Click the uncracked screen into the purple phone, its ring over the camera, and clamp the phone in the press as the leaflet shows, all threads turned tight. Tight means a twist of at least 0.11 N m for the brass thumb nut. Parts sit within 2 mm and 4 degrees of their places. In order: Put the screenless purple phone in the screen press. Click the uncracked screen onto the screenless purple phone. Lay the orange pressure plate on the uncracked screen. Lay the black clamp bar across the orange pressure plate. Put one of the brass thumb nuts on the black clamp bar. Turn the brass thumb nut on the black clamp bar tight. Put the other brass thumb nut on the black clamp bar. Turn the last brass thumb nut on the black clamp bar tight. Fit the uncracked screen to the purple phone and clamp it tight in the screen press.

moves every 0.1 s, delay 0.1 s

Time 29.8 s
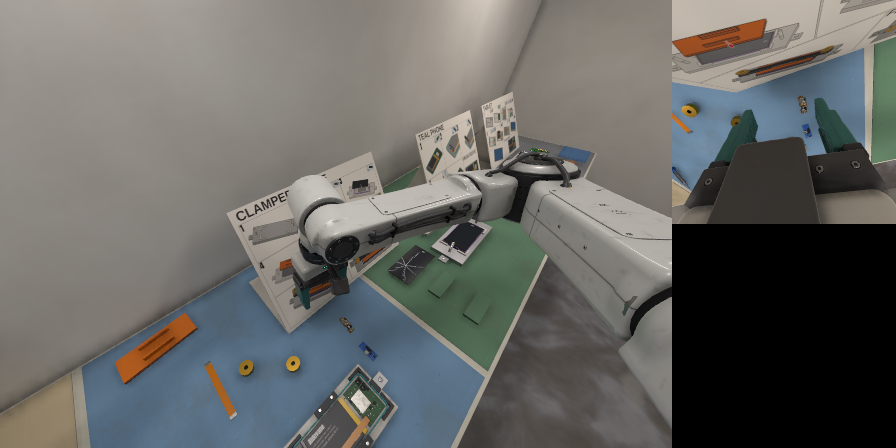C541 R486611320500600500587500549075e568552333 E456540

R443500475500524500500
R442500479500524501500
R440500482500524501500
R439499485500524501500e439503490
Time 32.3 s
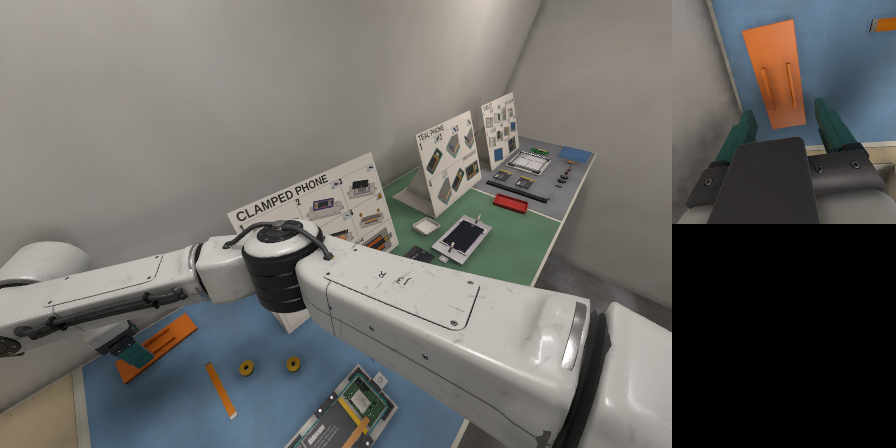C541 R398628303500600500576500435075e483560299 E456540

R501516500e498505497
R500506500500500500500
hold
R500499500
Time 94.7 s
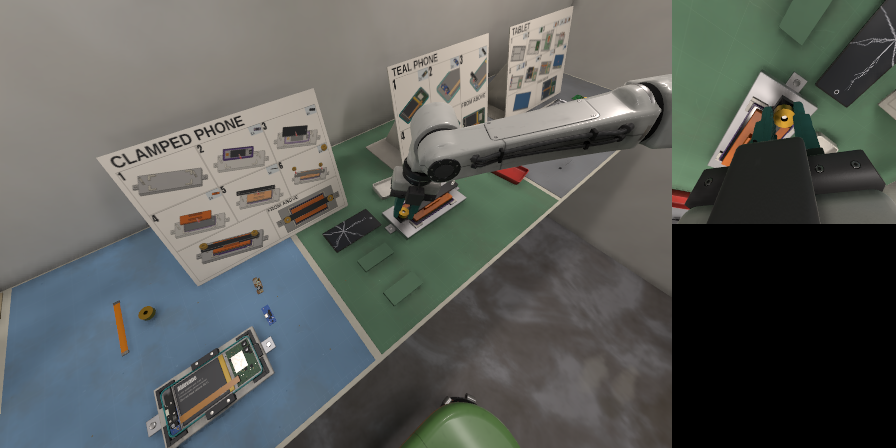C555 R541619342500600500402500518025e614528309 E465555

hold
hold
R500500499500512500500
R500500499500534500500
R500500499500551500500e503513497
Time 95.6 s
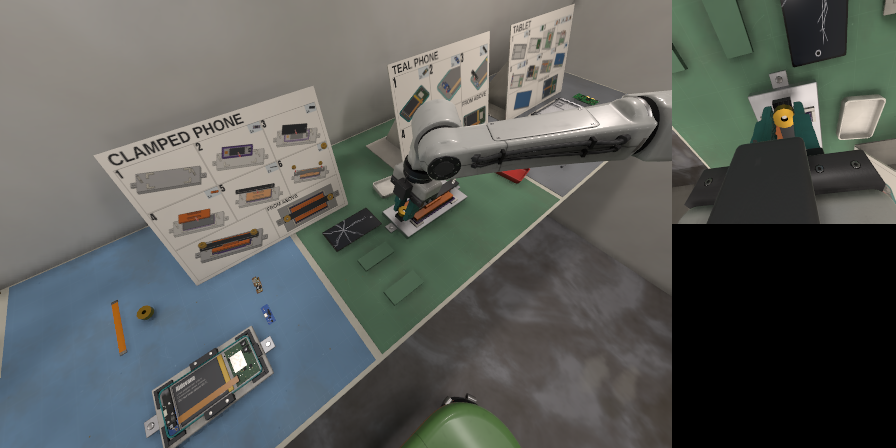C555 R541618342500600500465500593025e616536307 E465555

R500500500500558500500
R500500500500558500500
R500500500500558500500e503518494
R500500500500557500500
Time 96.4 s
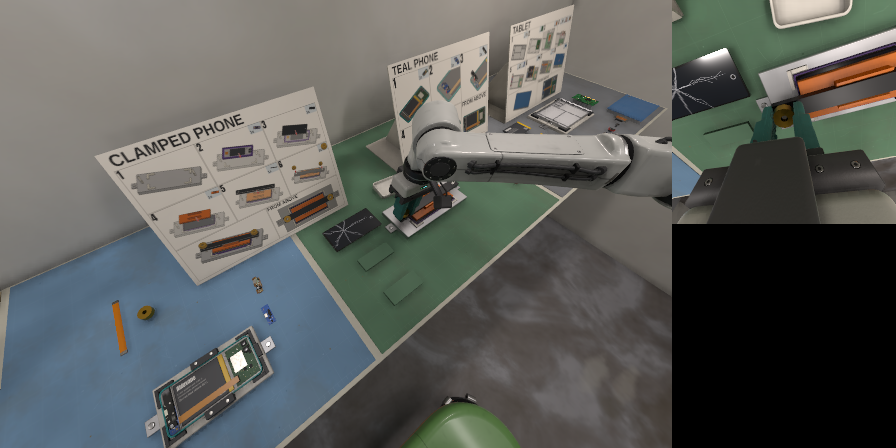C555 R541618342500600500593500537025e617549303 E465555

R500500500500558500500e498521493
R500500500500558500500
R501500500500557500500e497521493
R501500500500557500500
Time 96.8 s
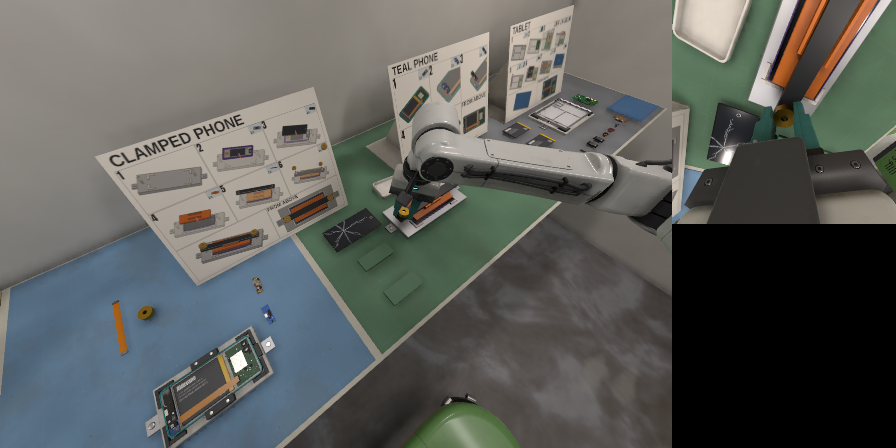C555 R541618341500600500590500457025e616558300 E465555

R501500500500557500500e495522492
R501500500500545500500
R501500500500523500500
hold
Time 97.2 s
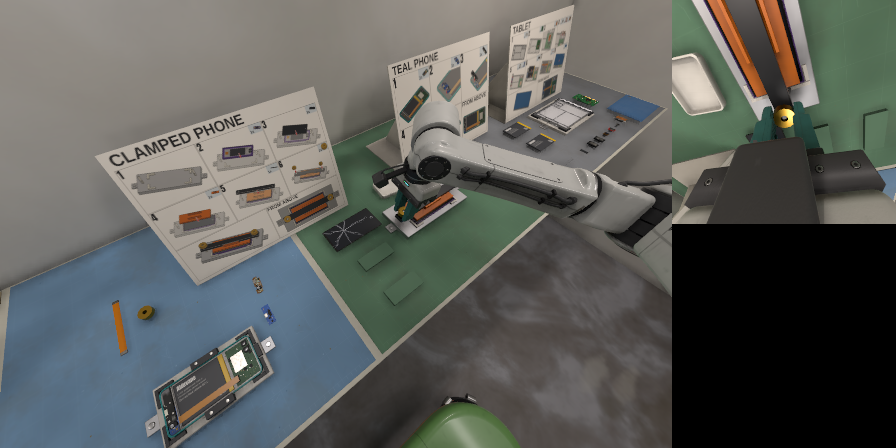C555 R541618342500600500541500409025e614567297 E465555

hold
R501500500500500500517
hold
hold
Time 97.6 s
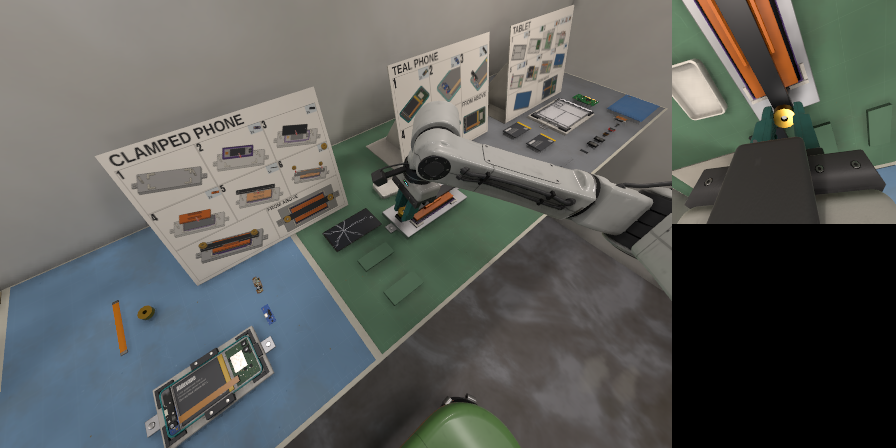C555 R541618342500600500539500408025e614568297 E465555

hold
hold
hold
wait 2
R499487499500499500500
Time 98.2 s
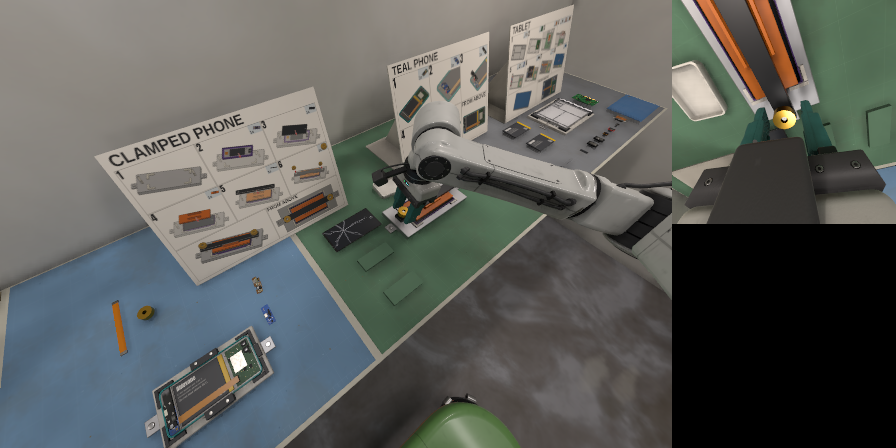C555 R541618342500600500539500408042e614568296 E465555

R495475498500497500500e501483510
R478469491500487500500e497465523
R460472484500475500506e485465532
R448481478500467500500e470479534
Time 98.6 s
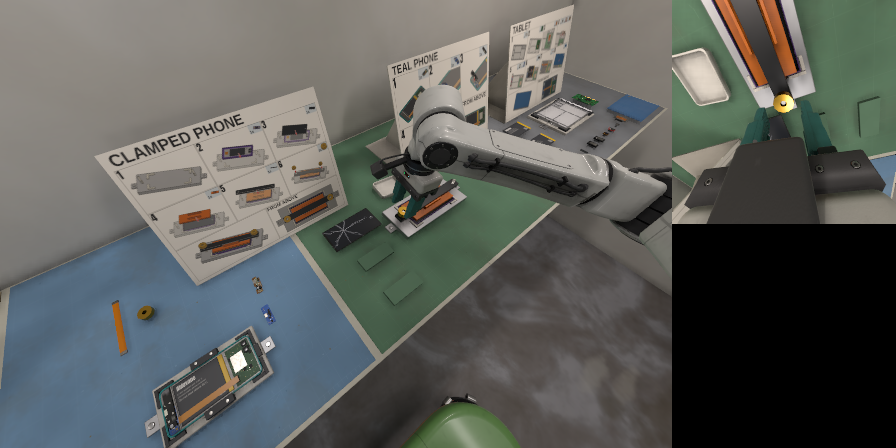C555 R538610340500600500546500411042e614561301 E465555

R443492476500464500500e461491532
R440497475500463500500e455495531
R440500475500463500500e451496529
R440500474499463500500e446495527
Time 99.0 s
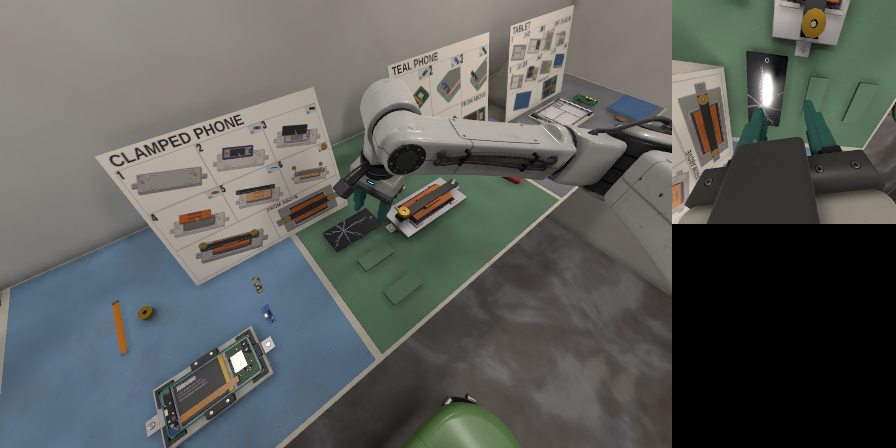C555 R515605331500600500583500445048e599554315 E465555

R441500475499463501500e444494523
R441499475500462501500e442494519
R441499475500462501500e439493515
R440500475500463500500e437493511
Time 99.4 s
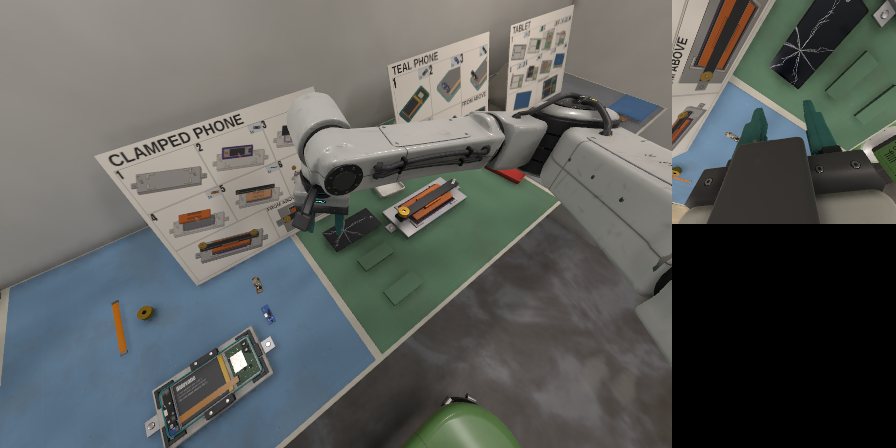C555 R490605320500600500600500496048e575552325 E465555

R440500476500463500500e435494506
R440499475500463501500e437492502
R441499475500463501500e438491497
R441500475500463501500e438491492
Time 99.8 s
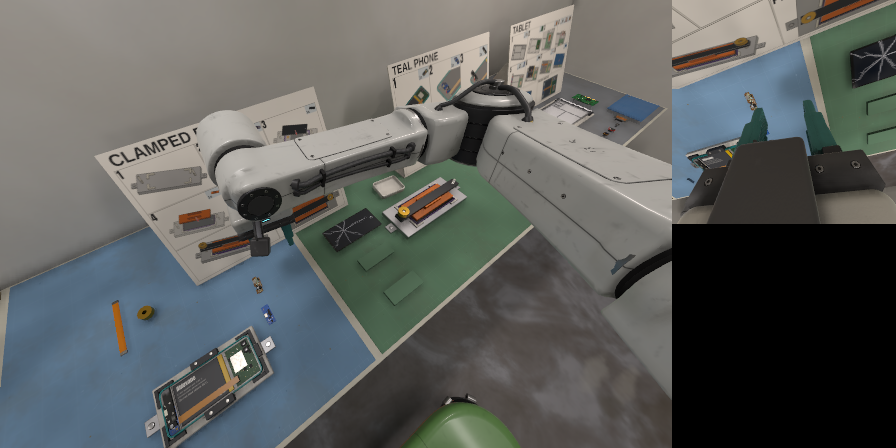C555 R461605309500600500584500554048e542547328 E465555

R440500475500463501500e437492487
R440499475500463501500e439492483
R441499475500463501500e441490479
R441499476500462501500
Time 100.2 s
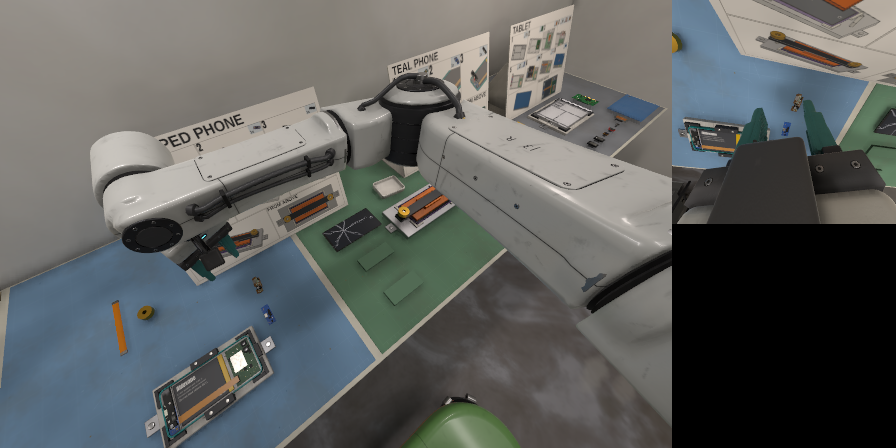C555 R439605300500600500550500587048e522545324 E465555

R441500476501462501500
R441502475500463501500
R443506476500465501500e447495459
R454522482501471501500
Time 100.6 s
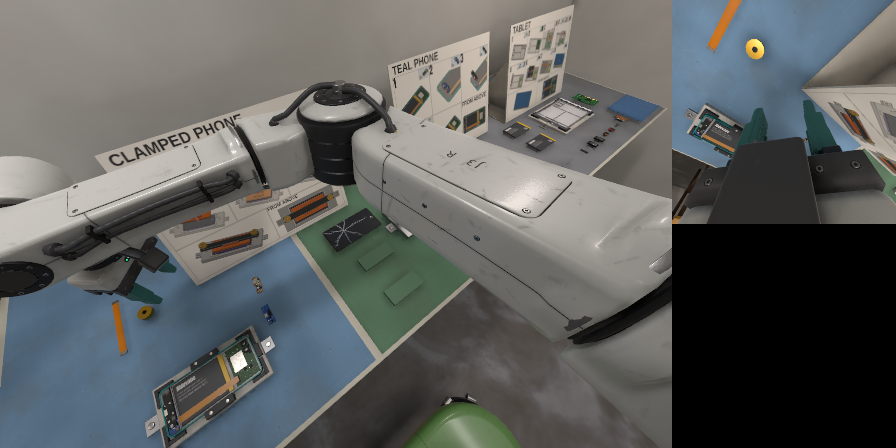C555 R415605289500600499498501600048e498542311 E465555

R467536488501479501500
R483538494500489500500
R494529499
R500516502
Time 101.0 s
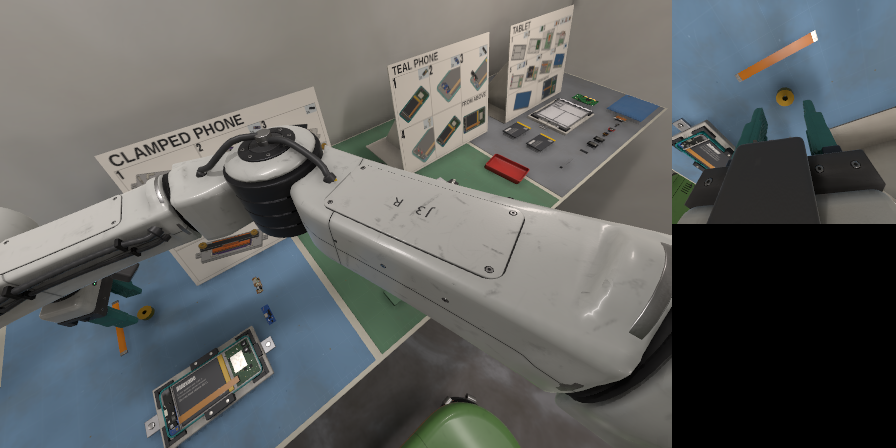C555 R399619283501600499466501594048e483548295 E465555

R501506502
hold
hold
hold
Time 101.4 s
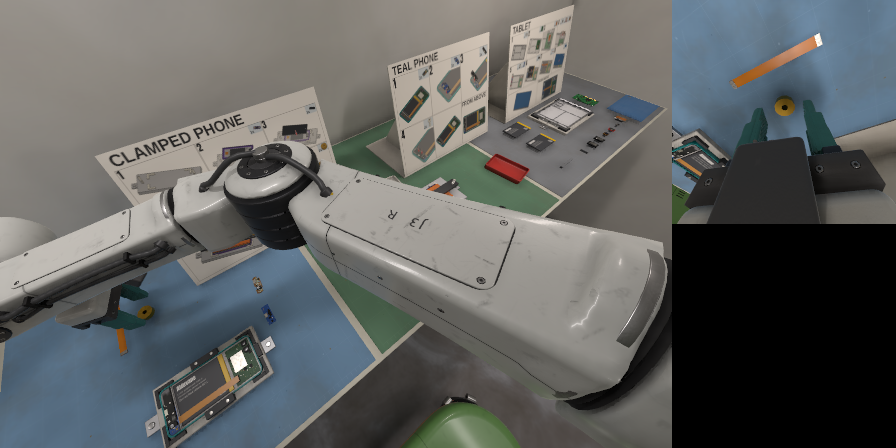C555 R400622284500600500466500594048e484549295 E465555

R500508500
R500516500
R500517500
R500511501
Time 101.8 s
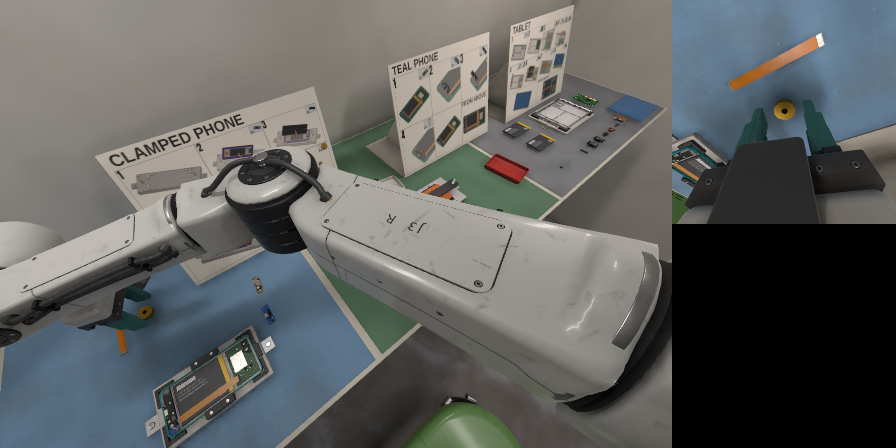C555 R400626284500600500466501594048e483551294 E465555

R500506500
hold
hold
hold
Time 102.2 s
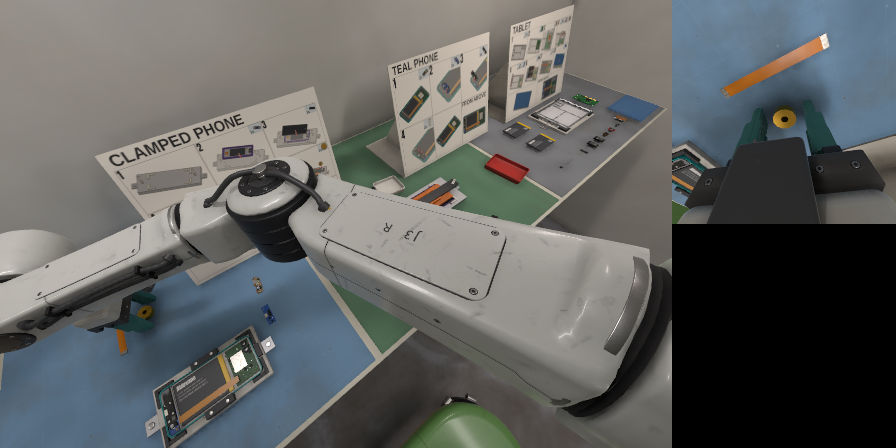C555 R400628284500600500466500594048e483552293 E465555

R500499500501500501460
R500499500501500501460e499496502
R501499500500500500460
hold
R501500500500500500460
